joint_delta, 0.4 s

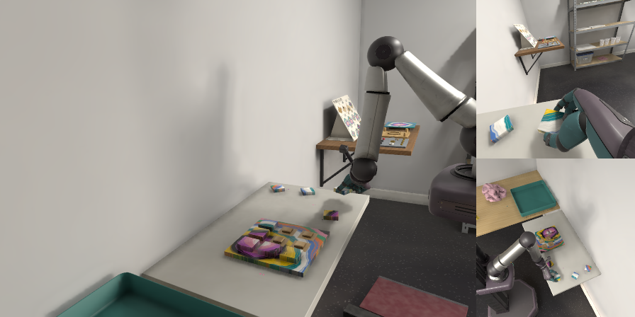R joints -9 49 9 125 76 -60 49, 482 -50 57, 69 -12 -72, -18 -98 0, 29, tips 15 16 125, 15 75 125, 6 44 69, -10 40 61, -21 40 55. Torso joints 694. Camera -70 1071 524, 68 -68 -26, -72 -69 -6

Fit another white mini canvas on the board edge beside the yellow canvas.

R417507509611203432607485t501515498i502485497m500500496r500500497l500501497
